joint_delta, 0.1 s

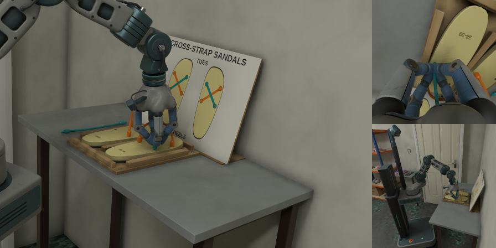R joints -45 93 32 91 -8 49 -73, 515 -206 62, 16 -4 -99, 84 53 12, 4, tips 0 -11 156, 9 0 156, 0 13 157, -13 0 157. Torso joints 530. Base. Camera -614 -606 490, 92 26 -30, 30 -95 10

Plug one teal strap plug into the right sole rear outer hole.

R502497501501501505501496t500503499i494500498m500492497r508500496 T499 B500500500
